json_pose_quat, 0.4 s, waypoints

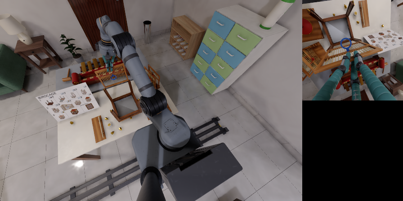R 687 185 469, -1 26 -97, -49 84 23, 14. Base. Camera 1 143 1054, 45 -20 -87, -41 -91 0
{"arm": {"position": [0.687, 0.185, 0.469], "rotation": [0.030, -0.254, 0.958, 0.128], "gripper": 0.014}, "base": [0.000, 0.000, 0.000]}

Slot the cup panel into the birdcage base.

{"arm": {"position": [0.687, 0.190, 0.469], "rotation": [0.030, -0.268, 0.954, 0.129], "gripper": 0.000}}
